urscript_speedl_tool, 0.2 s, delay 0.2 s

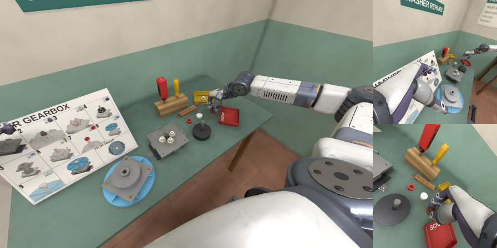R 141 488 542, 0 100 0, -58 0 82, 8, tips 15 35 124, 25 57 126, 6 58 125, -10 43 56, -22 42 51. L -448 270 168, 74 68 3, -3 7 -100, 96, tips 15 12 123, 21 -106 124, 4 -106 125, -13 -107 122, -28 -104 102. Base. Head -28 48. Camera 599, 0 74 67, 100 0 0

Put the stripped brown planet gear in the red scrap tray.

speedl(in_tool([-0.151, 0.002, 0.048, 0.02, 0.01, 0.74]), a=5) # right
rq_move(255) # right
set_thumb([0.000, 0.000, 0.000]) # right
set_index([0.000, 0.000, 0.000]) # right
set_middle([0.000, 0.000, 0.000]) # right
set_ring([0.000, 0.000, 0.000]) # right
set_little([0.000, 0.000, 0.000]) # right
speedl(in_tool([0.000, 0.000, 0.000, 0.00, 0.00, 0.00]), a=5) # left
rq_move(0) # left
set_thumb([0.000, 0.000, 0.000]) # left
set_index([0.000, 0.000, 0.000]) # left
set_middle([0.000, 0.000, 0.000]) # left
set_ring([0.000, 0.000, 0.000]) # left
set_little([0.000, 0.000, 0.000]) # left
set_base([0.000, 0.000, 0.00])
set_head([0.00, 0.00])
